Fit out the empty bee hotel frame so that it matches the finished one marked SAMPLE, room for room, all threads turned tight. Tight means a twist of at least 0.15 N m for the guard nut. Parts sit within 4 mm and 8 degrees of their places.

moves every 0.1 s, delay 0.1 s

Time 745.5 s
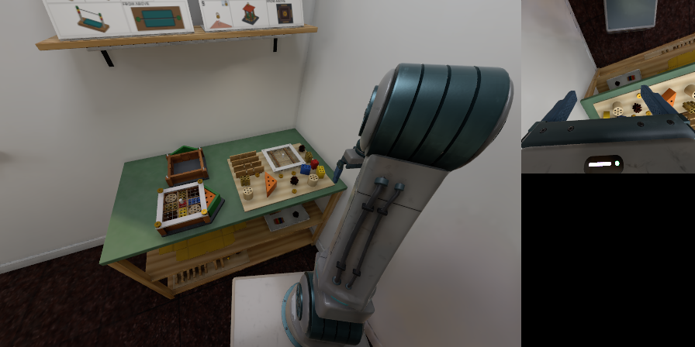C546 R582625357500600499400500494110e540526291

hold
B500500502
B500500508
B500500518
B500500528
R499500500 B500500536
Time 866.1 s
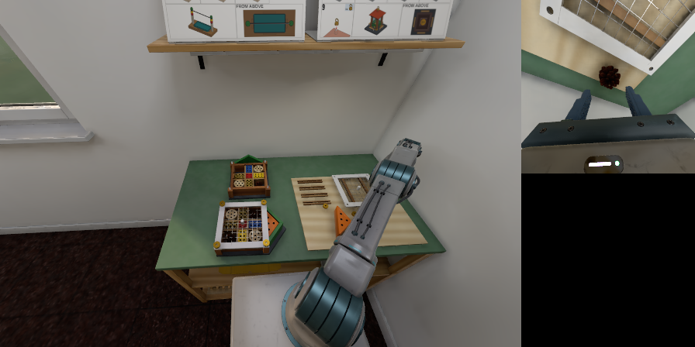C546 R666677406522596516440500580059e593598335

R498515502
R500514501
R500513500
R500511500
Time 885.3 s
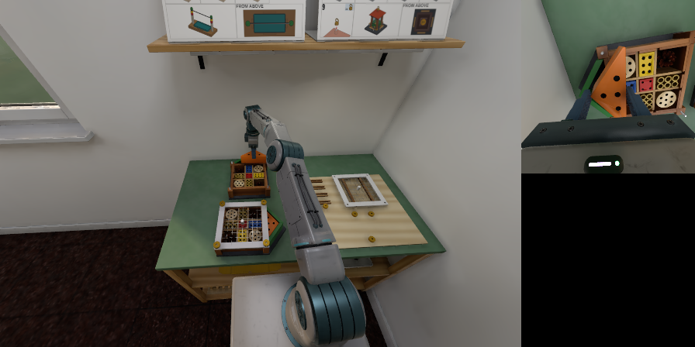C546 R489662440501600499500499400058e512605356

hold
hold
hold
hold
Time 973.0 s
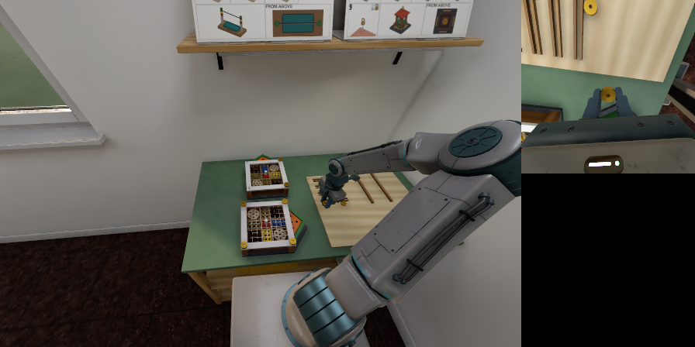C546 R564668363500600500544500410023e588549303

R442491519500461500500e492510527
R442491520500461500500e491513529
R442491520500462500500e488515531
R441491519500462500500e485516533
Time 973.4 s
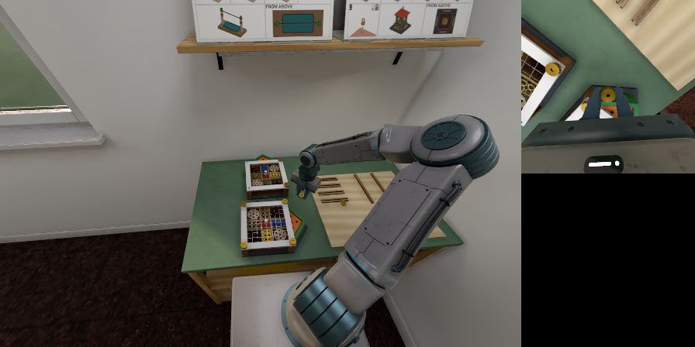C546 R539664372500600500586500449023e583555315

R441492519500462500500
R441493520500462501500
R441494520501462501500
R442494519501462500500
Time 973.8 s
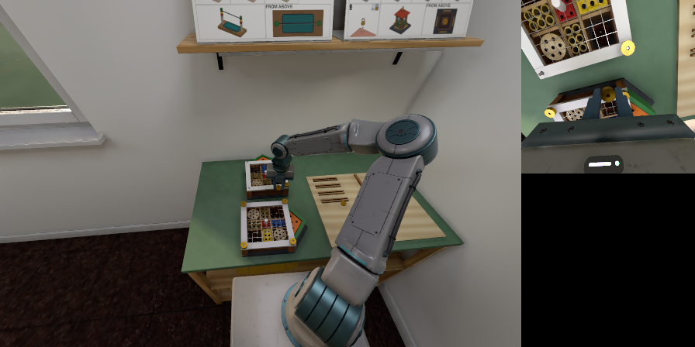C546 R513661380500600500600500504023e574563330

R444496518501463500500e470524533
R449498517500469500500e471524529
R457501515500478500500
R467503511500487501500
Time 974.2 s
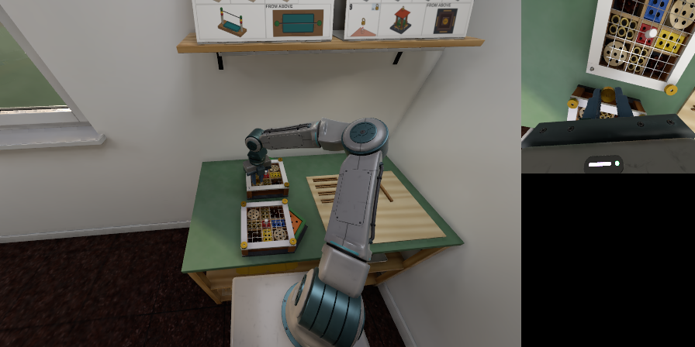C546 R492661388500600499588500548023e561572343

R479506507
R490506504
R496503501
R499501500501500500500
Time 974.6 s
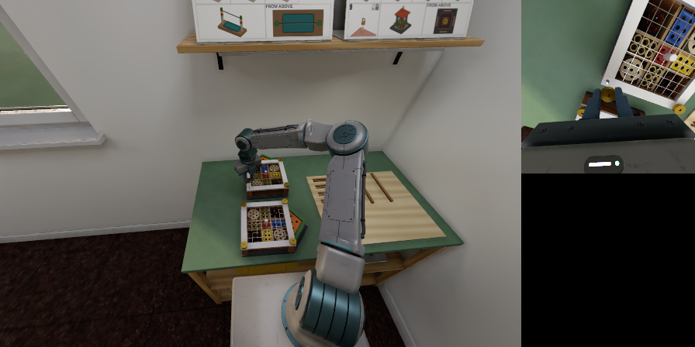C546 R485663390500600499586501552023e557575346

R500500500
hold
R500503500
R500509500
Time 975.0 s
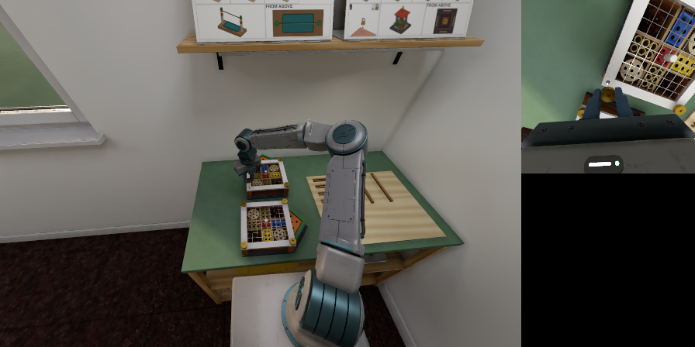C546 R485663390500600500586500552023e556575346

R500515500
R499518499499500499500
R500516499
R500511500
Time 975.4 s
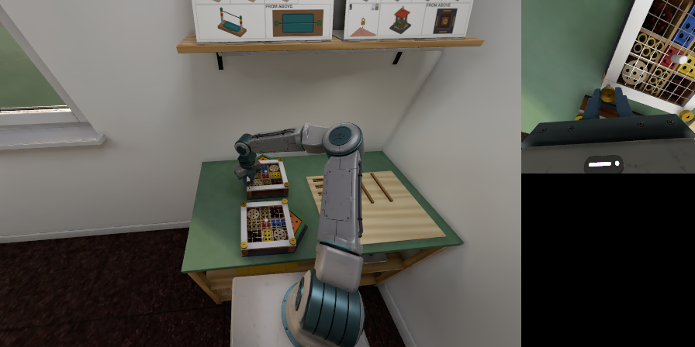C546 R485670390501600499585500552023e555578348

R501508500
R500507500
R500506500
hold
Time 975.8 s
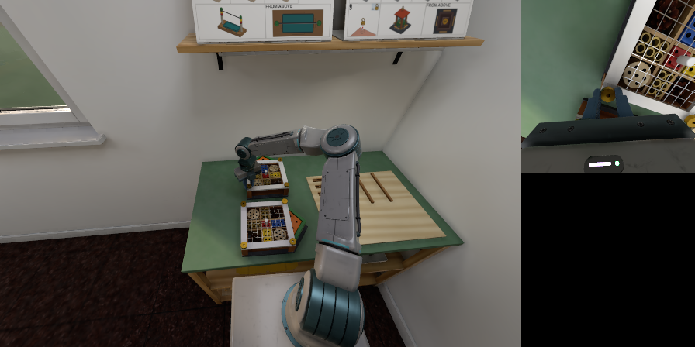C546 R485673390501600499585500552023e555580349

hold
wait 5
R501502500
R501504500500504500500e501503501
R501504500500522500500e498499500
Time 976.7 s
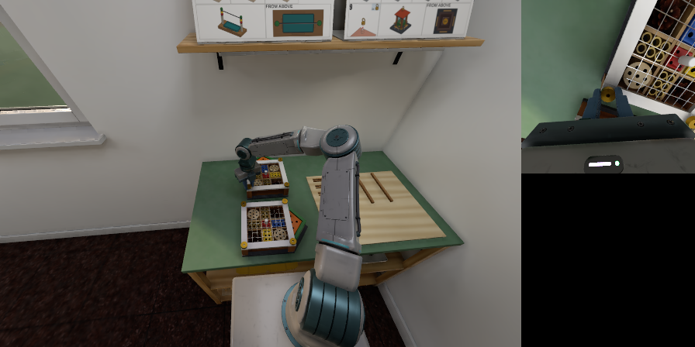C546 R485674390500600499585500552023e555580349

R501502500500541499500e493492498
R501502500500551499500
R501502500500553500500
R501502500500554500500
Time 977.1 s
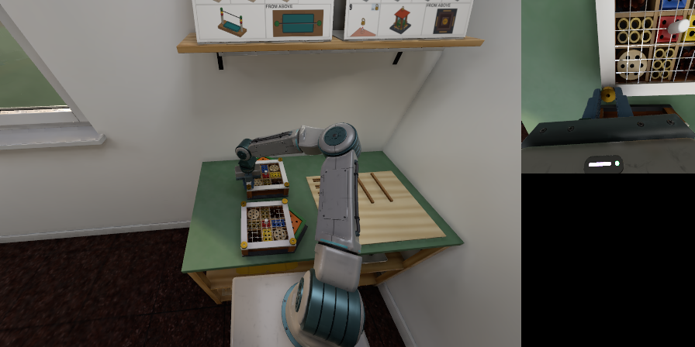C546 R485674390500600499600500504023e553577348

R500502500500554499500e488488496
R500502500500553499500
R500502500500553500500
R500502500500554500500
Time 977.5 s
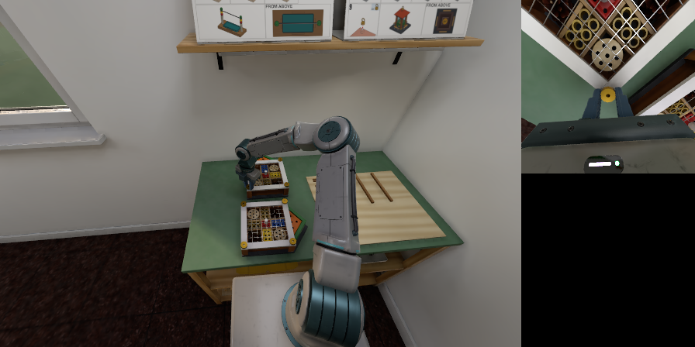C546 R485674390501600500567499426023e546570346

R500502500500554500500
R500502500500553500500e487490495
R500502500500553500500
R500502500500553500500
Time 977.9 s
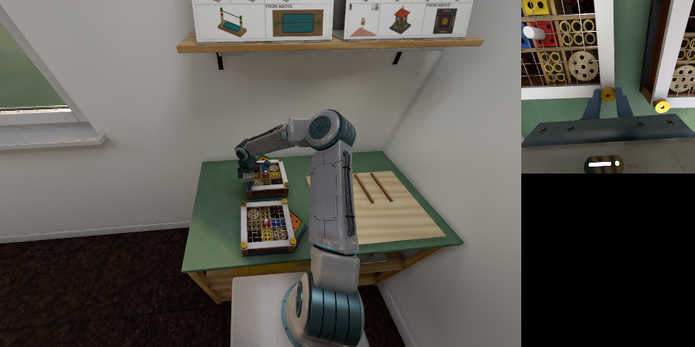C546 R486674390501600500494500400023e540564343

R500502500500553500500
R500502500500553500500
R500502500500553500500
R500502500500554500500e485493495
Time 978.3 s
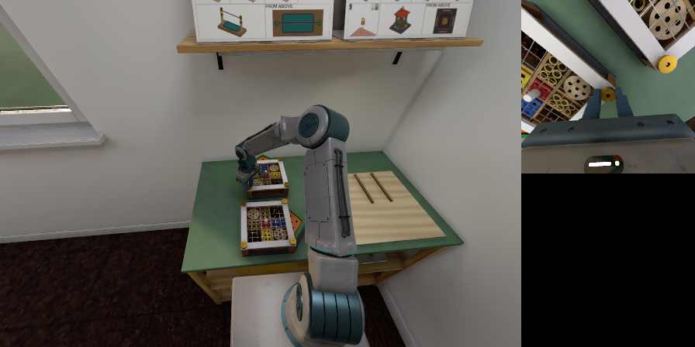C546 R486674390501600500432500426023e534561341

R500502500500554500500
R500502500500553500500
R499502500500553500500
R499502500500553500500
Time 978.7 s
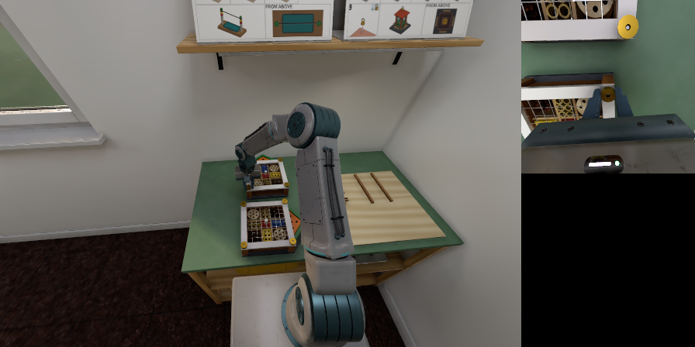C546 R486674390501600499400501496023e527558338

R500502500500553500500
R500502500500553500500
R500502500500553500500e484497494
R500502500500553500500
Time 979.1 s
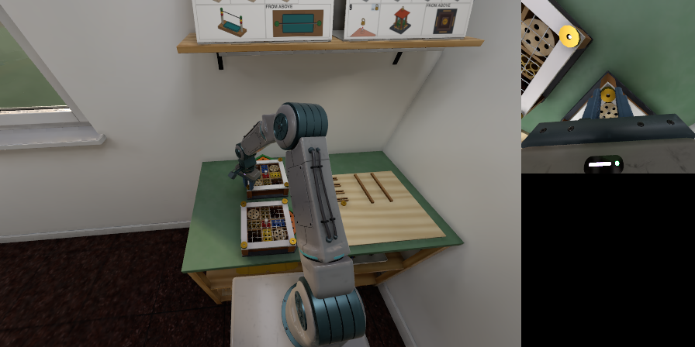C546 R486674390501600499434501575023e517555334

R500502500500553500500
R500502500500553500500
R500502500500553500500
R499502500500553500500
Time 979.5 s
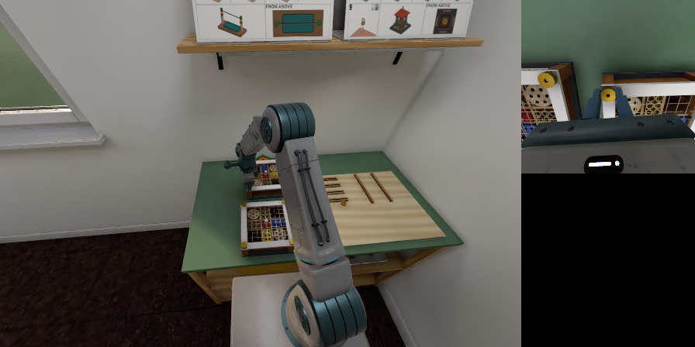C546 R486674390501600499496501600023e512554332

R499502500500554500500e483501495
R499503499500554500500
R500503499500549500500
R500503499500531500500
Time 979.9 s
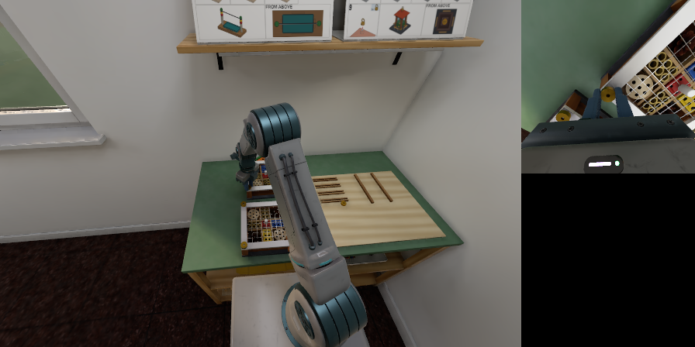C546 R486674390500600500575500567023e502554329

hold
hold
hold
R499503499499500500512
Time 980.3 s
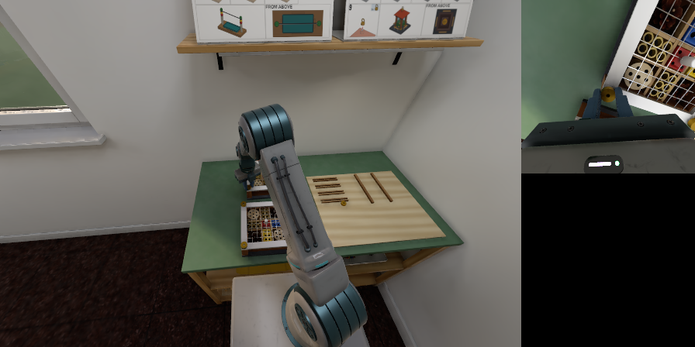C546 R486674390500600500585500552023e501554328

hold
R500502500500500500500
hold
R501499500500488500500
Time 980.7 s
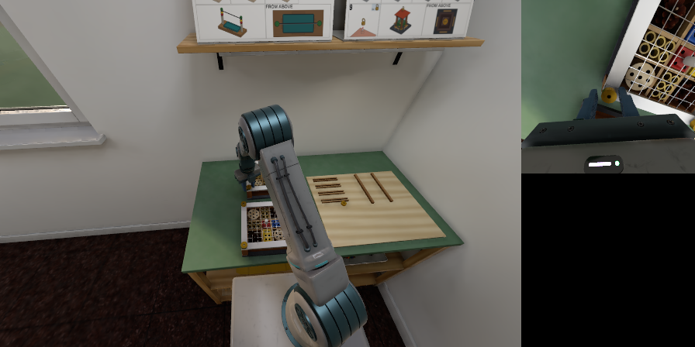C546 R486675390500600499586500552035e501555328

R500500500500468500500
R500500500500453500500
R500499500501448500500
R500499501500447500500
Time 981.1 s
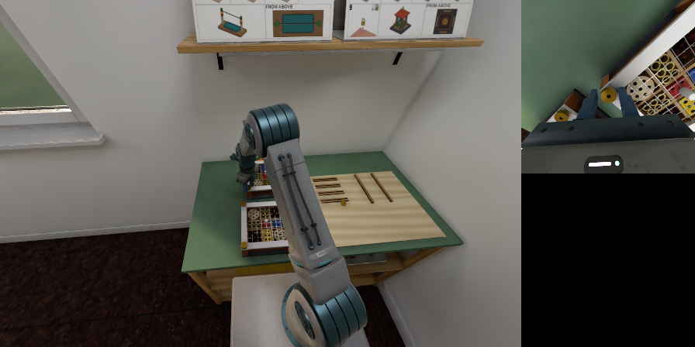C546 R486675390501600499550500587035e505554330

R500500500500447500500
R500500500500447501500
R500499500500448501500
R501500500500448500500
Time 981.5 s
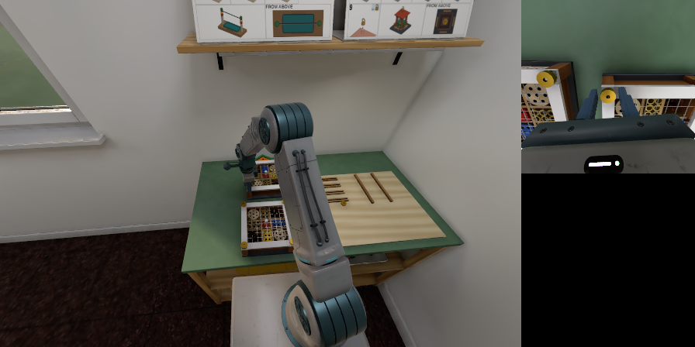C546 R486675390500600500464501593035e514554333

R500500500500448500500e520504508
R500500500500447500500
R501500500500447500500
R500500500500448500500
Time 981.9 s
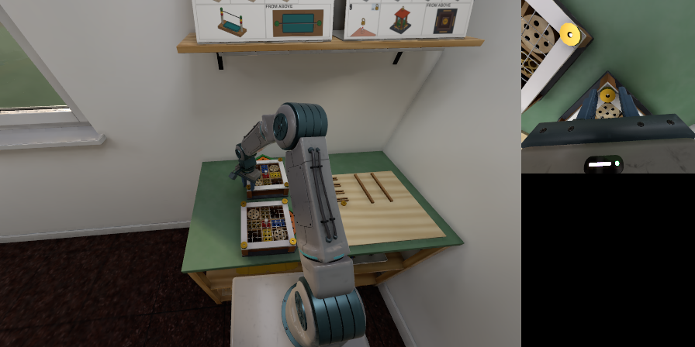C546 R486675390500600500409501540035e521556336

R500500500500448500500
R500500500500448500500
R501500500500447500500e520508508
R500500500500447500500
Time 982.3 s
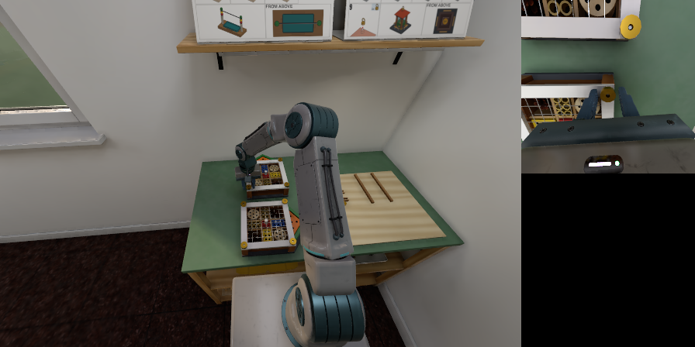C546 R485675390501600499404500474035e527558338

R501500500500448500500
R500500500500448500500
R500500500500447500500e518511508
R500500500500447500500
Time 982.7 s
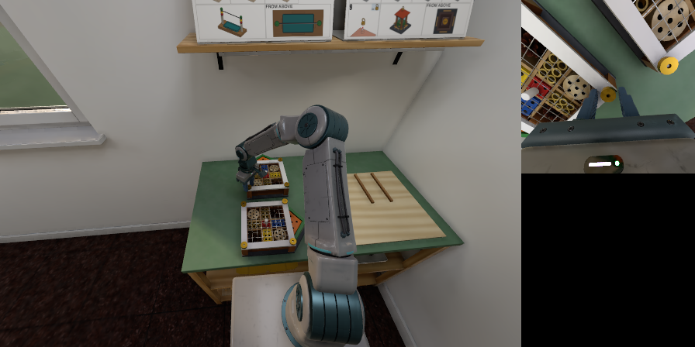C546 R486675390500600499451500413035e535561341

R501500500500448500500
R500500500500448500500
R500500500500448500500e516513506
R501500500500447500500
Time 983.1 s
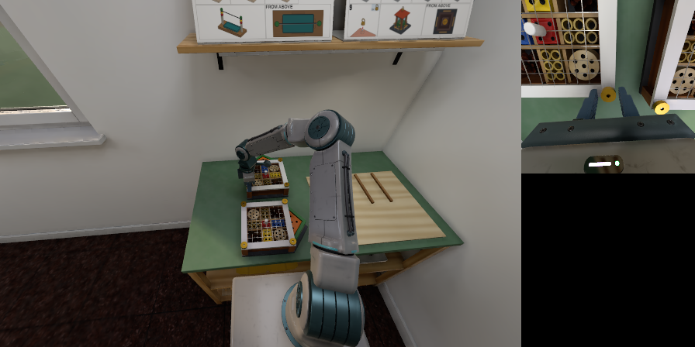C546 R485675390501600499536499407035e543568345

R501500500500447500500
R500500500500448500500e514514506
R500500500500448500500
R500500501500447500500
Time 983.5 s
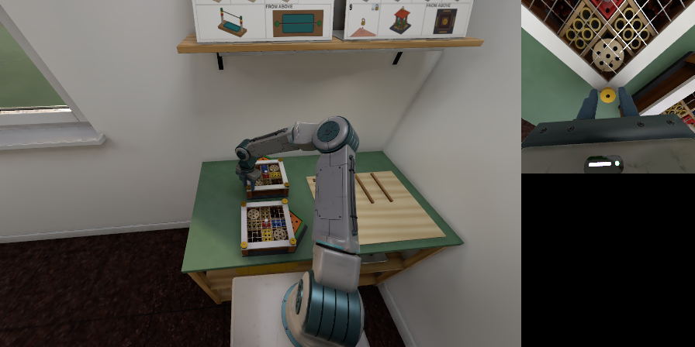C546 R486675390501600499587499450035e548572347

R500500500500447500500
R500500500500448500500e512515504
R500500500500448501500
R500500500500459501500
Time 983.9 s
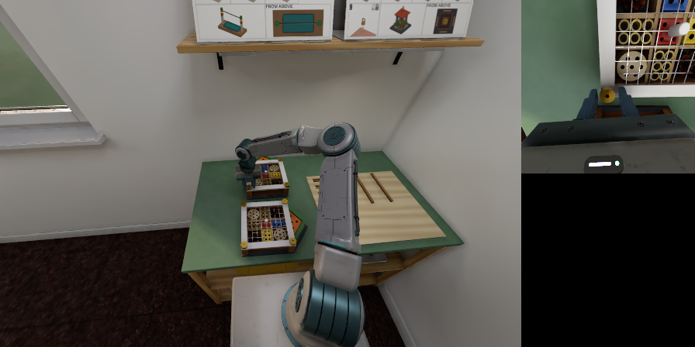C546 R486675390501600499597499526035e553577348

R500500500500480500500
hold
R500500500500499500500
hold
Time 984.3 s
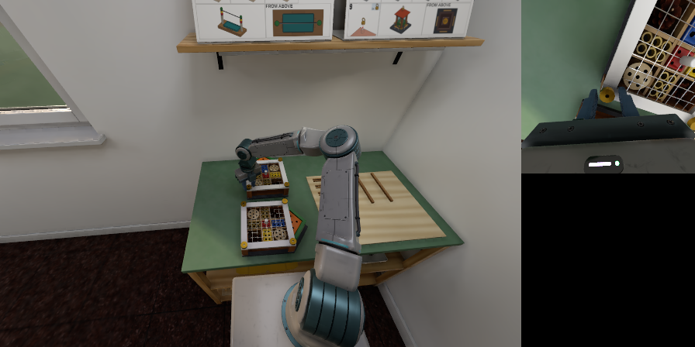C546 R486675390501600499586500552035e555580349

hold
R500500500500501500478
hold
hold
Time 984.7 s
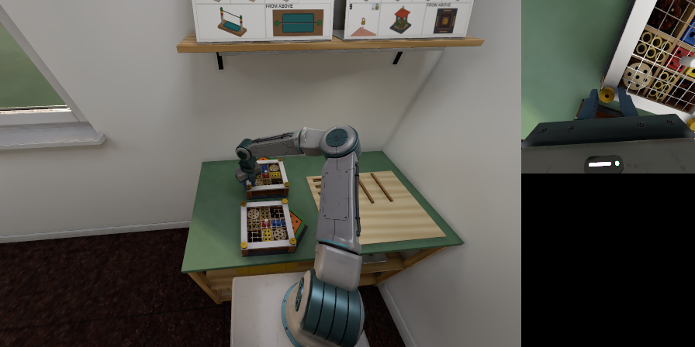C546 R485675390500600499586500552023e555580349

hold
R501500501500512500500
R501500500500532500500e495492498
R501500500500547500500
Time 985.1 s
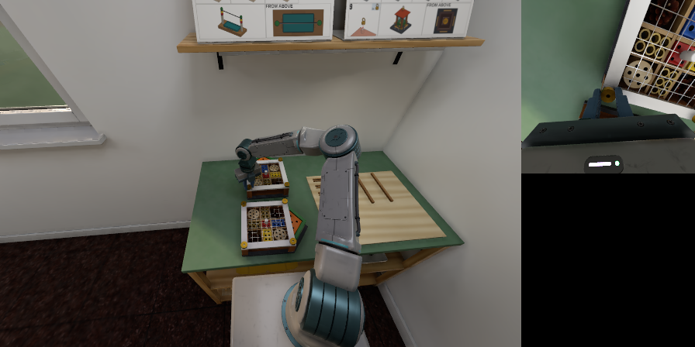C546 R485675390500600499595500532023e554579349

R501500500500553500500e491487496
R501500500500553500500
R500500500500553500500
R500500500500553499500e487488496
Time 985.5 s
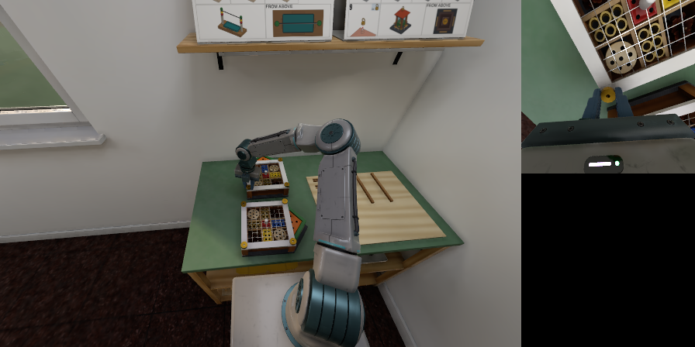C546 R485675390500600499594500465023e551574347

R500500500500553499500
R500500501500553500500
R500500501500553500500
R500500501500553500500
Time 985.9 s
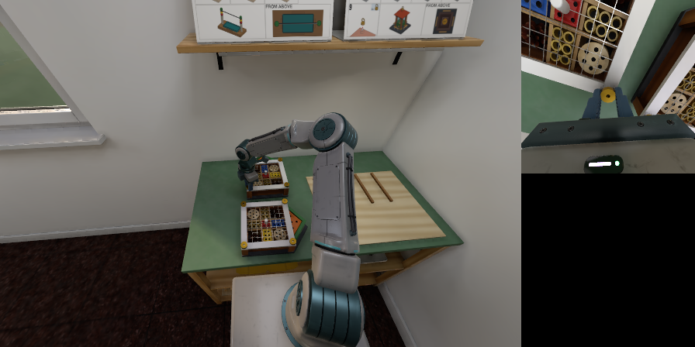C546 R486675390500600499541499409023e545569345

R500500501500552500500e486489495
R500500501500552500500
R500500501500553500500
R499500501500553500500
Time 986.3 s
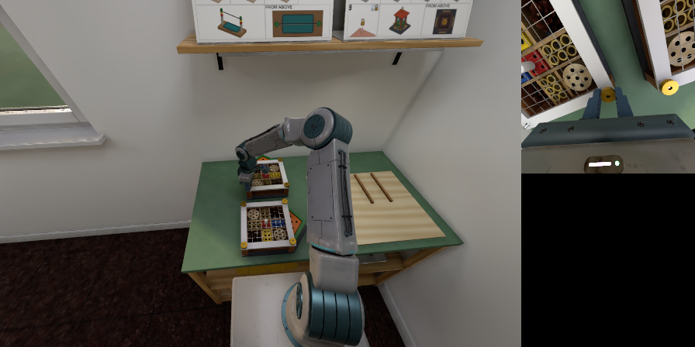C546 R486675390500600499456500410023e537562342

R499500501500553500500
R499500501500553500500e484493494
R499500501500552500500
R499500501500552500500
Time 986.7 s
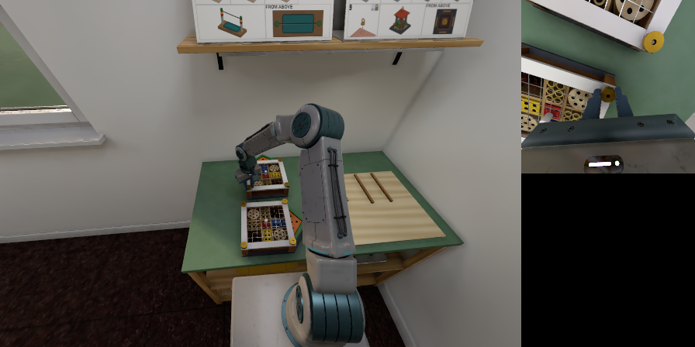C546 R486675390500600499405500468023e529559339

R499500501500553500500
R499500501500553500500
R500501501500553500500
R500501501500552500500e484497494
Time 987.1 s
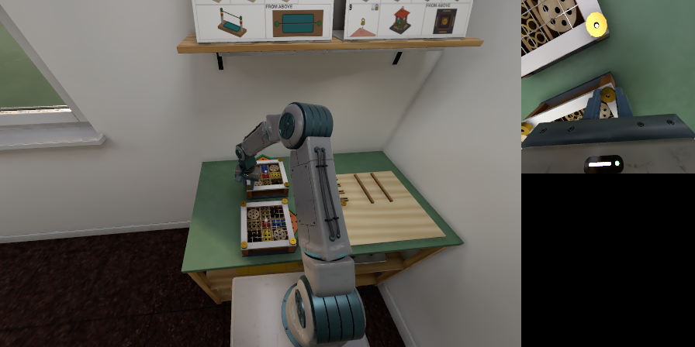C546 R486675390500600499410501544023e521556336

R500501501500552500500
R500501501500553500500
R500501501500553500500
R500501500500553500500
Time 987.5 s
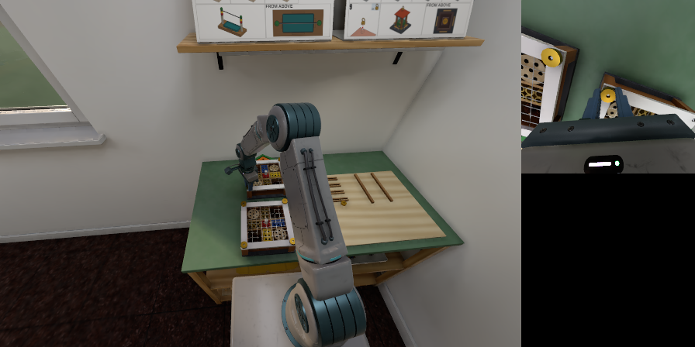C546 R486674390500600500468500595023e514554333

R500501500500553499500e483499495
R500501500499552499500
R500501500499552500500
R500501500500553500500
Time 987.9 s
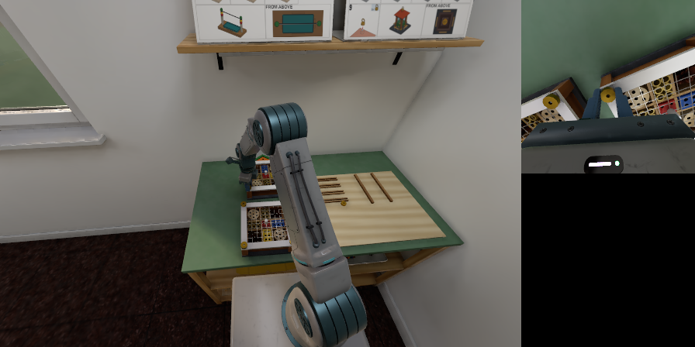C546 R486675390501600499535500594023e509554331

R500501500500553500500
R500501500500541500500
R500501500500520500500
hold
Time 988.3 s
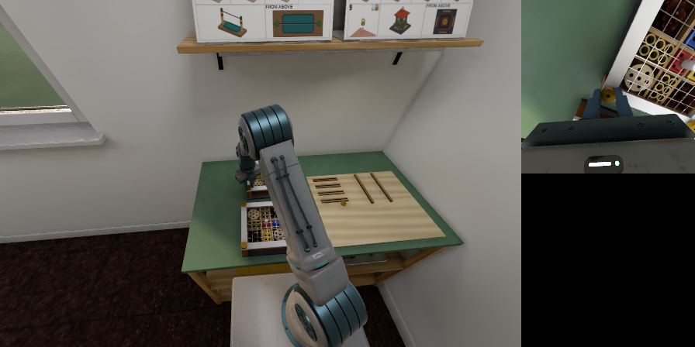C546 R486675390500600500586500552023e501555328

hold
R500501500500499500512
hold
hold
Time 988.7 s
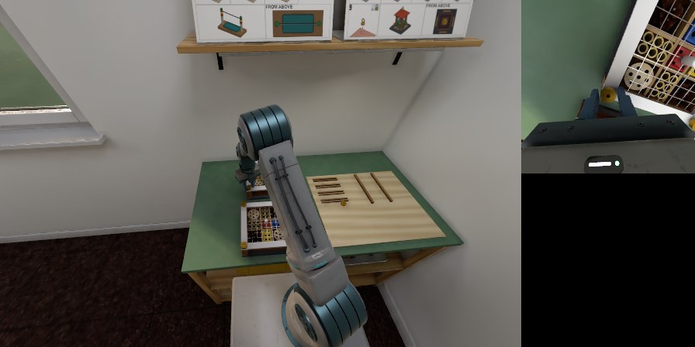C546 R486675390500600500586500552035e501555328

hold
R500500499500496500500
R500500500500478500500
R500500500500459500500
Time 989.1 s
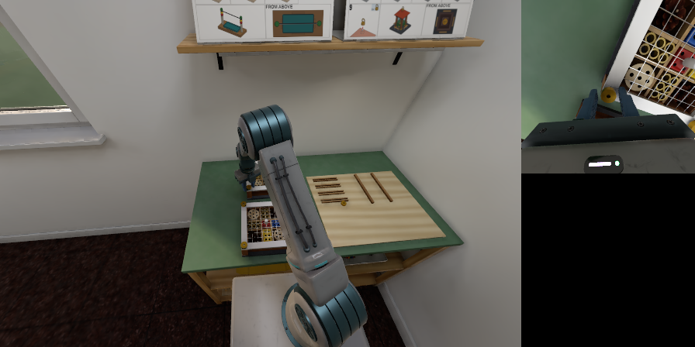C546 R486675390500600499582500557035e501555328

R500499500500449500500
R500499500500447500500
R500499500500448500500
R501500500500448500500
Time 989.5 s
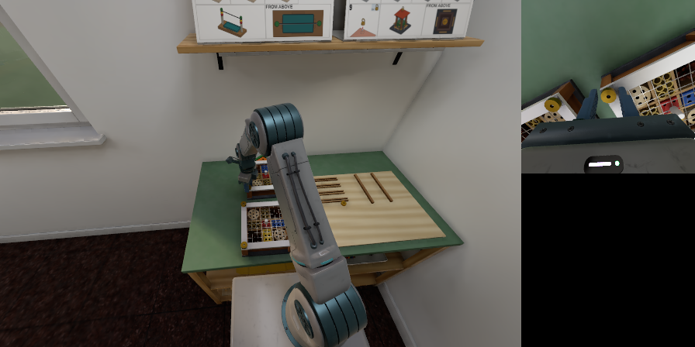C546 R486675390501600499513501599035e508554331

R501500500500447500500
R500500500500447500500
R500500500500448500500
R500500500500448500500e521504508
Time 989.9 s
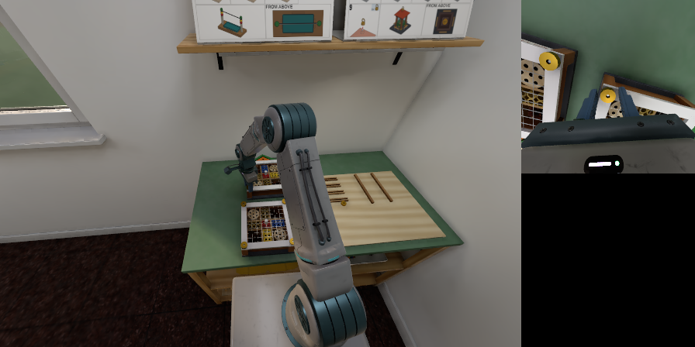C546 R486675390501600500439501579035e515555334

R500500500500448500500
R501500500499448500500
R500500500499447500500
R500500501500447501500
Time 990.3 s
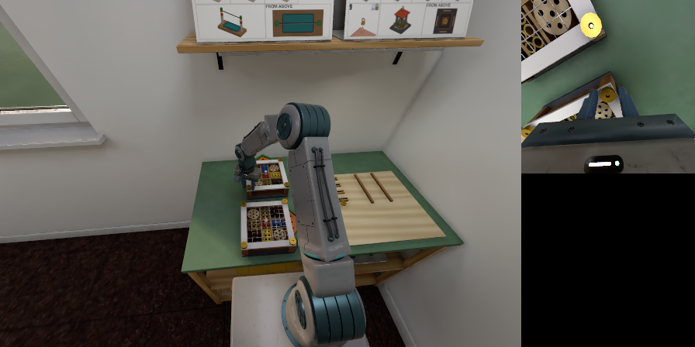C546 R486675390501600499401501512035e524557337

R501499500500448500500
R501500499500448500500
R499500500500447500500e519509508
R500500500500447500500
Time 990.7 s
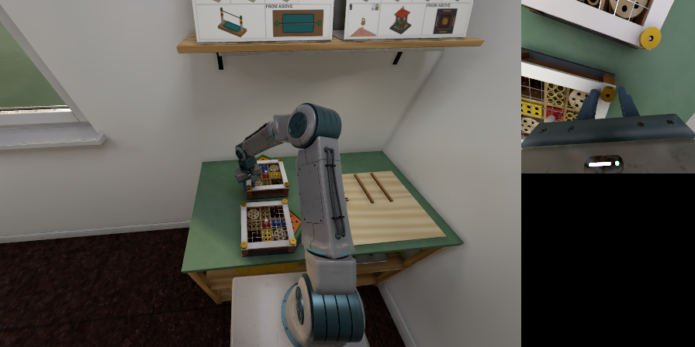C546 R486675390501600499415500447035e529559339

R501500500500448500500
R500500500500448500500
R500500500500447500500
R500500501500447500500e518513507
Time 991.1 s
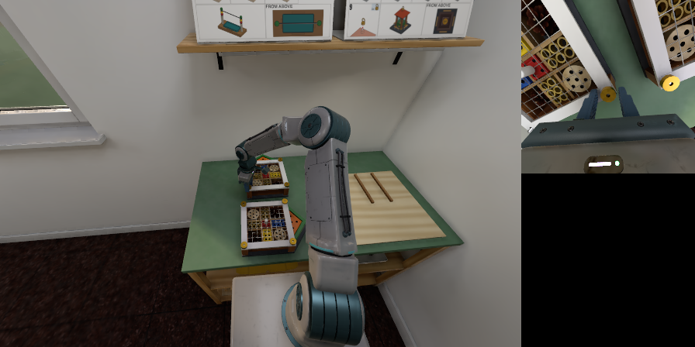C546 R486675390501600499488500401035e538564343

R500500500500448500500
R500500500500448500500
R500500500500447500500
R501500500500447500500e516514506
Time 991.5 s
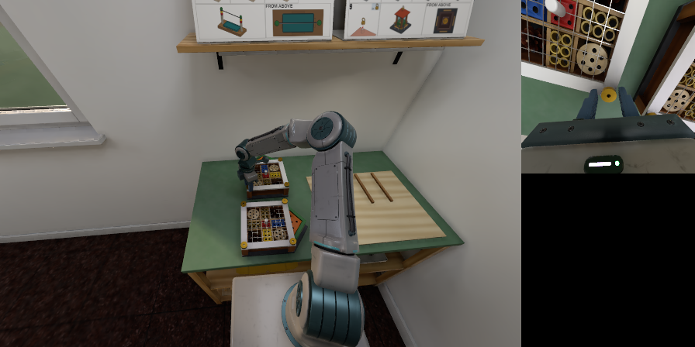C546 R486675390501600499561499421035e545569345

R500500500500448500500
R500500500500448500500
R500500500500447500500
R500500500500447500500e513515505
